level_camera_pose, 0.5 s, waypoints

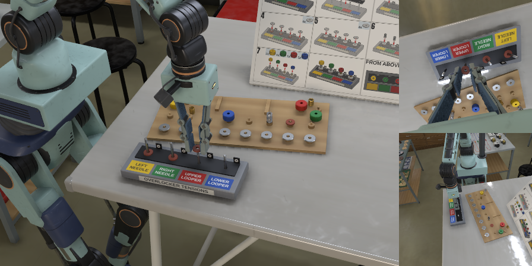R -69 784 932, 0 100 1, -94 0 35, 20. Base. Camera 870, -5 63 77, 100 8 0
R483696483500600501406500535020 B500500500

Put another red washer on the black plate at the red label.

R483704483500600501406500534015
